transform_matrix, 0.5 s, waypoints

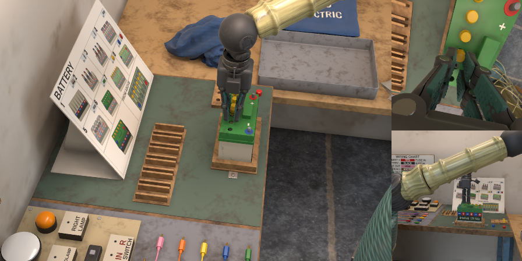R 621 -235 156, 0 -1 -100, -91 -42 0, 12. Camera 124 715 1133, 38 -60 -70, -83 -55 2
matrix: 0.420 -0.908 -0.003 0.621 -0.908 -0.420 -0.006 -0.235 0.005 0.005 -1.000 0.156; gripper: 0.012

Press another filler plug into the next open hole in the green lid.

matrix: 0.420 -0.908 -0.002 0.621 -0.908 -0.420 -0.006 -0.235 0.005 0.005 -1.000 0.135; gripper: 0.000
